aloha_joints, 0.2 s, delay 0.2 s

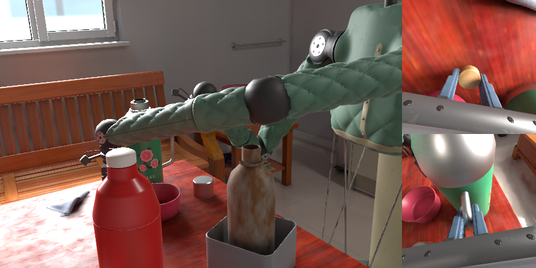R joints 15 29 -8 129 -158 85 20, 734 -301 167, 78 8 -62, 9 -100 0, 13. L joints 86 -2 -106 51 -83 74 27, 942 -171 32, -1 0 -100, -43 -91 1, 37. Torso joints 619. Base. Camera 1090 975 573, -34 -89 -29, -93 37 -4
[1.494, -0.030, -1.853, 0.883, -1.450, 1.298, 0.469, 0.34, 0.266, 0.512, -0.138, 2.259, -2.760, 1.489, 0.353, 0.12, 0.619, 0.000, 0.000, 0.000]

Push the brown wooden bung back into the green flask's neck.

[1.506, -0.026, -1.848, 0.893, -1.446, 1.308, 0.472, 0.00, 0.266, 0.514, -0.139, 2.259, -2.761, 1.487, 0.350, 0.00, 0.619, 0.000, 0.000, 0.000]
